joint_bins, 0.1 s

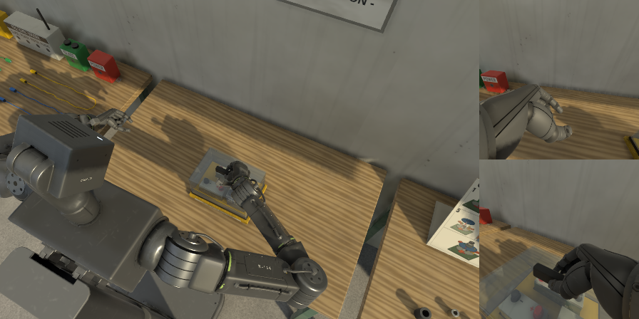R joints 33 61 -63 126 28 -37 78, 436 -111 158, 2 56 -83, 99 11 9, 10, tips 14 28 104, 18 51 106, 3 50 105, -9 49 101, -23 47 92. L joints -45 70 23 135 37 -32 91, 416 281 221, 30 -64 -71, -91 -42 0, 16, tips 13 -19 105, 13 -59 106, 5 -37 62, -8 -34 55, -18 -33 50. Torso joints 830. Base. Camera -30 -397 1187, 45 23 -86, 46 -89 0

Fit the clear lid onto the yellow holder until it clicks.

129 129 129 130 130 126 128 0 128 128 128 128 128 128 128 128 128 128 128 128 128 128 128 128 128 128 128 128 128 128 50 128 128 128 128 128 128 128 128 128 128 128 128 128 128 128 128 128 128 128
